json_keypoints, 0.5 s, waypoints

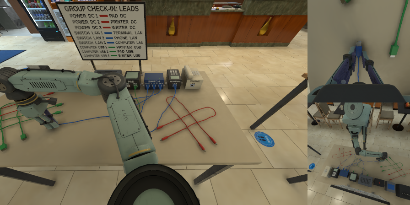R 542 499 829, -6 -2 -100, 95 31 -6, 16. Base. Head 0 46. Camera 237 0 1292, 70 0 -72, 0 -100 0
{"arm": {"points": [549.2, 501.6, 948.6, 525.0, 493.0, 830.0, 559.0, 504.2, 827.7]}, "base": [0.0, 0.0, 0.000], "head": [-0.001, 0.801]}

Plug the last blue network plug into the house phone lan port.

{"arm": {"points": [539.4, 498.6, 939.9, 524.0, 493.2, 819.9, 555.4, 503.5, 819.9]}, "base": [0.2, 0.0, 0.000], "head": [0.001, 0.801]}
